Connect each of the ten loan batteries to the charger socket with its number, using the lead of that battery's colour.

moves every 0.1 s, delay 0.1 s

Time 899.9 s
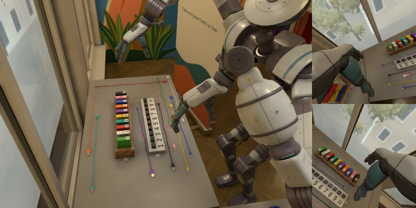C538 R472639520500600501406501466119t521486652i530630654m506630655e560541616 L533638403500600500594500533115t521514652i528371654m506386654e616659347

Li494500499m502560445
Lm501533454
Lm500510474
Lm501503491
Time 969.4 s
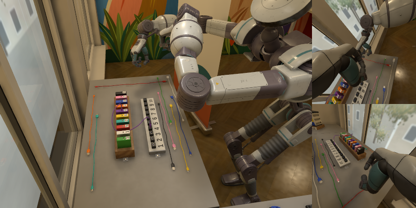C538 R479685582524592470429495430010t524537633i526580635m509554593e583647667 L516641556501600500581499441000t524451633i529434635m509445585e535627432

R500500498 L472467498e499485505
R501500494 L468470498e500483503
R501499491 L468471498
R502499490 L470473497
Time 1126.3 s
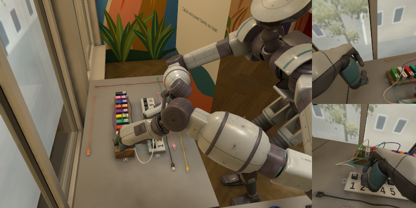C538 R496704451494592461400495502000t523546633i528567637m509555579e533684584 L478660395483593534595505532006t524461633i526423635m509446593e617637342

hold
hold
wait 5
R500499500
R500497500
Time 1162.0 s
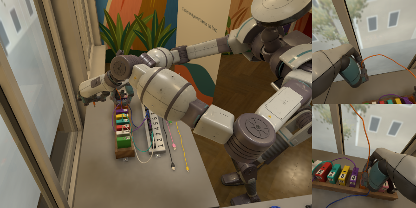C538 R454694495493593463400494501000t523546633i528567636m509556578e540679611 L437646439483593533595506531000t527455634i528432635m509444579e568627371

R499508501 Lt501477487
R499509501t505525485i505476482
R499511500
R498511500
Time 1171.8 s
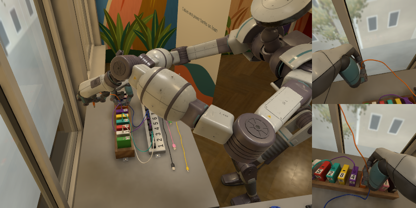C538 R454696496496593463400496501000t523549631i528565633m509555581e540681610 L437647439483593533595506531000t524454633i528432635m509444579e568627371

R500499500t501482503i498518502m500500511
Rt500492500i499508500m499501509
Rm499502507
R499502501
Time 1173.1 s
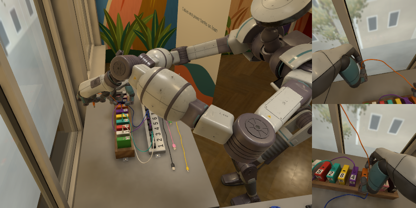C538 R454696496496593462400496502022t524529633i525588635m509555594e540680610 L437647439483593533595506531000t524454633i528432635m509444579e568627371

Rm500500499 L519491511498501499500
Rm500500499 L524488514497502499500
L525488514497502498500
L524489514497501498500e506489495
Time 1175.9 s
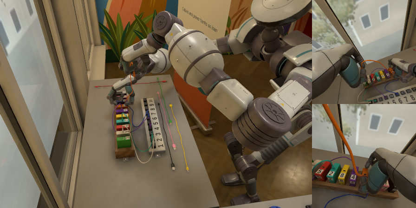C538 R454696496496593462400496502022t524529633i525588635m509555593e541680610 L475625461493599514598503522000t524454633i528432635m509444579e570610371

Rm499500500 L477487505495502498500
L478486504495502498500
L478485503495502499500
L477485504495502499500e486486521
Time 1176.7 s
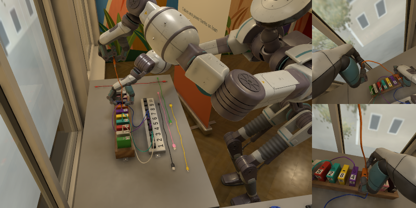C538 R454696496496593462400496502022t524529633i525588635m508554593e540681610 L456613464500600501599500516000t524454633i528432635m509444579e557599389

L496497501
hold
hold
hold
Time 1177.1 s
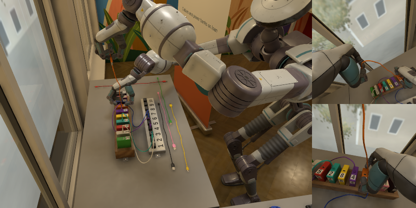C538 R454696496496593462400496501022t524529633i525588635m509554593e540681610 L455612464500600500599500515000t524454633i528432635m509444579e557598390

hold
R500488501
R500476501
R499468500m499500500
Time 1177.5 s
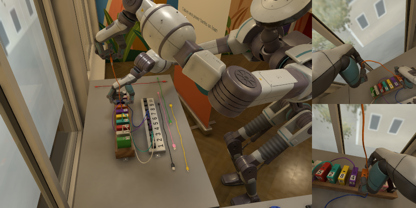C538 R454691496496592462400496502022t524529633i525588635m509554593e539679610 L455613464500600500599500515000t524454633i528432635m509444579e557598390

R499469501500499500500e492484499
R494470504500497500500e493482502
R488473508500495500500 L500499500
R482480512500492500500m501500500 L499491502
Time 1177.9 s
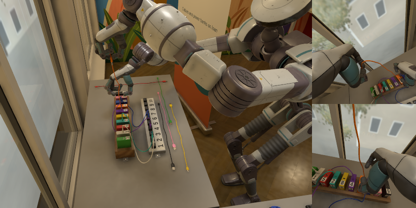C538 R452679498497592462400496498022t524529633i525588635m508554593e536672610 L455612464500600500599500515000t524454633i528432635m509444579e557598390

R478484514500490500500 L498482504
R476486516499489500500 L497476506
R476487516499489500500 L498476507499500500500
R476488516499490500500 L498477506
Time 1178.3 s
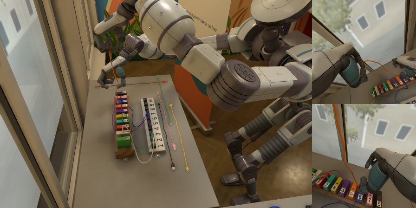C538 R442673504504592462402497482022t524529633i525588635m509554593e534667611 L454604466500600500599500515000t524454633i528432635m509444579e555594394

R477488513500490501500 L497477505e499485511
R480489502500490501500 L496477501e500484510
R485491489500492500500 L496477498
R494494478500496500500 L495478494
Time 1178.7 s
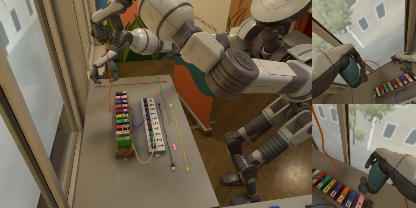C538 R434668505509592462405496468022t524529633i525588635m509554593e531662607 L453594468500600500599500515000t524454633i528432635m509444579e555588399

R501499471 L494480490
R504500469500500501500e493498484 L493481487
R505499469 L493482486
R505499472 L493483485
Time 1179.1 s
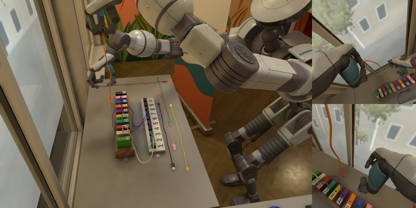C538 R435667493509592462406496467022t524529633i525588635m509554593e527662599 L450585462500600500599500515000t524454633i528432635m509444579e555584401

R505501475 L492484485
R502500485 L492485485
L493486486
L496491492
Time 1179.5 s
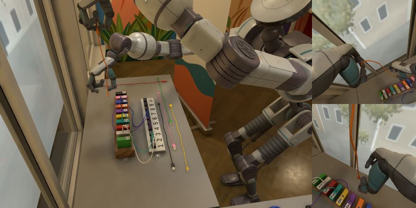C538 R436668485509592463406496467022t524529633i525588635m509554593e526662595 L447579456500600500599500515000t524454633i528432635m509444579e555581403

L499496498
hold
hold
hold
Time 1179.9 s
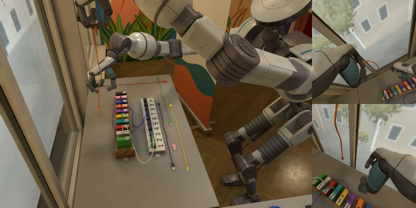C538 R436667486509592462406496467022t524529633i525588635m509554593e526662595 L446578455500600500599500515000t524454633i528432635m509444579e555581403

hold
L500501499
hold
hold
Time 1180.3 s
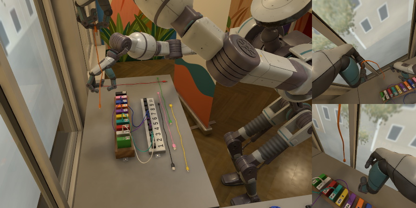C538 R436667486509592462406496467022t524529633i525588635m509554593e526662595 L446578455500600500599500515000t524454633i528432635m509444579e555581403

hold
hold
hold
hold
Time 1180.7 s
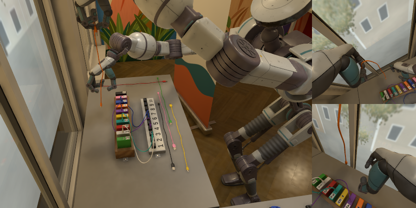C538 R436667486509592462406496467022t524529633i525588635m509554593e526662595 L446578455500600500599500515000t524454633i528432635m509444579e555581403

hold
hold
hold
hold
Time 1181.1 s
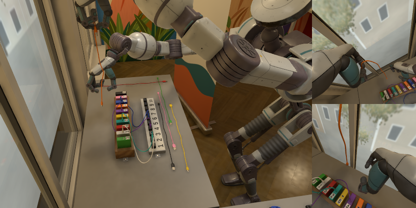C538 R436667486509592462406496467022t524529633i525588635m509554593e526662595 L446578455500600500599500515000t524454633i528432635m509444579e555581403

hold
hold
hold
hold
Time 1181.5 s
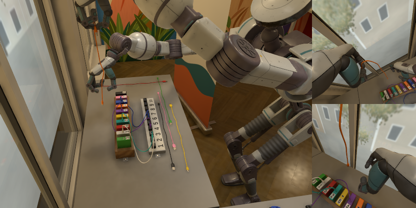C538 R436667486509592462406496467022t524529633i525588635m509554593e526662595 L446578455500600500599500515000t524454633i528432635m509444579e555581403

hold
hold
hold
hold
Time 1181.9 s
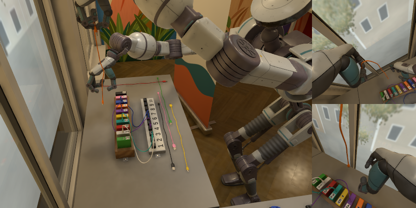C538 R436667486509592462406496467022t524529633i525588635m509554593e526662595 L446578455500600500599500515000t524454633i528432635m509444579e555581403

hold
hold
Lt506477486
hold
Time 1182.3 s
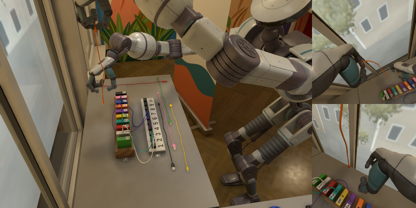C538 R436667486509592462406496467022t524529633i525588635m509554593e526662595 L446578455500600500599500515000t524454633i528432635m509444579e555581403

hold
hold
hold
hold
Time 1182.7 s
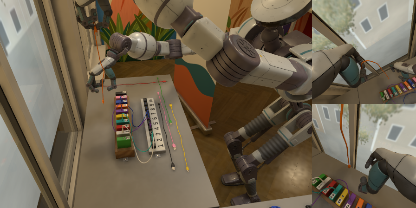C538 R436667486509592462406496467022t524529633i525588635m509554593e526662595 L446578455500600500599500515000t524454633i528432635m509444579e555581403

hold
hold
hold
hold
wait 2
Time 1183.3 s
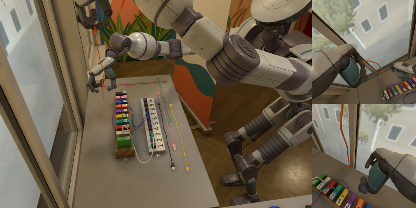C538 R436667486509592462406496467022t524529633i525588635m509554593e526662595 L446578455500600500599500515000t524454633i528432635m509444579e555581403

hold
R498501492500496500500t500503500i500497500
R496502483501491501500t500505500i501495500
R495503475502488501500
R495503472502488501500i501495500
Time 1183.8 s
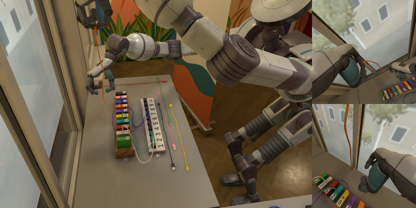C538 R435668480512593465410495457016t524533633i526584635m509554593e524661589 L446578455500600500599500515000t524454633i528432635m509444579e555581403

R500503472502489501500i500496500
R505503474501492501500t500501500
R509501479500496501500t500502500i500498500e497498489
R510501486t500501500i500500501
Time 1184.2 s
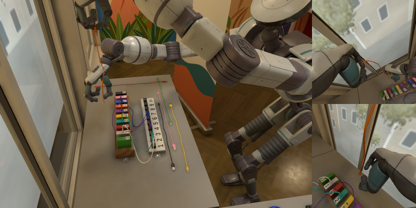C538 R436669469515593468416496446012t524535633i526580635m509554593e522659580 L446578455500600500599500515000t524454633i528432635m509444579e555581403

R506500494500500500500t500503499i501496499m500500499
R502501498t500499500i500499500m499500500
Rt500501500i500498499
R500500500i500502501
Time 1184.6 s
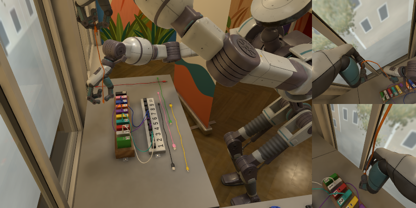C538 R438669467515593468416496446009t524536633i526578635m508554593e522659579 L446578455500600500599500515000t524454633i528432635m509444579e555581403

Ri500499501
Rt500504500i501496500
Rt499505500i500495500
Rt500504500i501495500
Rt500503500i500495500
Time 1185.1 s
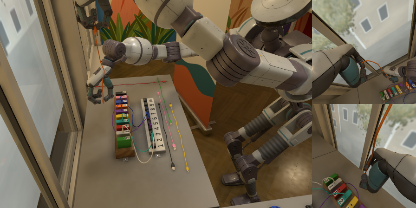C538 R438669467515593468416496446003t524541633i527574635m508554593e522659580 L446578455500600500599500515000t524454633i528432635m509444579e555581403

Rt500503500i500495500
Ri500495500
Rt500504500i501495500
Rt500504500i501495500
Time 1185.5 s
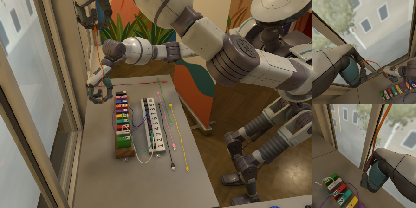C538 R438669467515593468416496446000t524544633i527568636m508554593e522659580 L446578455500600500599500515000t524454633i528432635m509444579e555581403

Rt500501500i500499500
Rt501507496i501492495m501500498
Rt502516491i503484489m501499496
Rt504522486i505479484
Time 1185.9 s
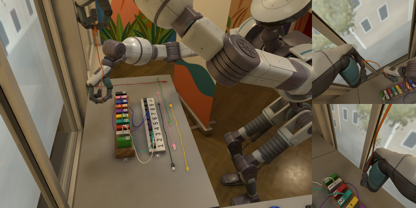C538 R438669467515593468416496446000t524546633i528567635m509554591e522659580 L446578455500600500599500515000t524454633i528432635m509444579e555581403

Ri505479485m500500496
Rt504523487i505478485m500500496
Rm500500496
Rm500500496
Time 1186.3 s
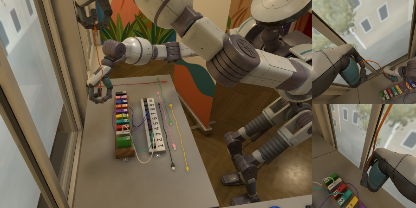C538 R438669467515593468416496446000t524546633i528566636m509554586e522659580 L446578455500600500599500515000t524454633i528432635m509444579e555581403

Rt503518490i504483488
Rt501506497i501494496m500500501
Rt500499500i500501500m500500503
hold
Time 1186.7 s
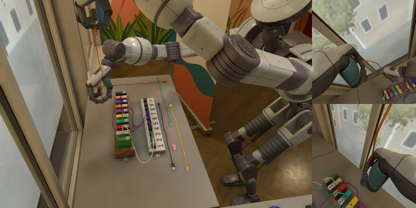C538 R438669467515593468416496446000t524546633i527567636m509554585e522659580 L446578455500600500599500515000t524454633i528432635m509444579e555581403

Rt500498500i500501500m500500501
Ri500501500
Rt500497500i499503500
Rt500493500i499509499m500500502
